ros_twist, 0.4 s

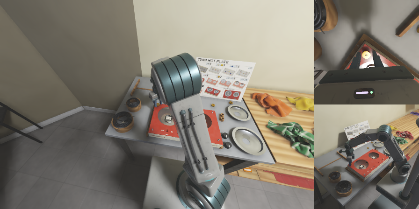R 493 241 79, 0 -1 -100, 66 -75 1, 35. Base. Camera 1 163 633, 65 11 -75, 17 -99 0

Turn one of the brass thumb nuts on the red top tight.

twist: {linear: {x: 0.000, y: 0.001, z: -0.001}, angular: {x: 0.01, y: 0.02, z: 2.14}}
gripper: {position: 0.035}
cmd_vel: {linear: {x: 0.000, y: 0.000}, angular: {z: 0.000}}
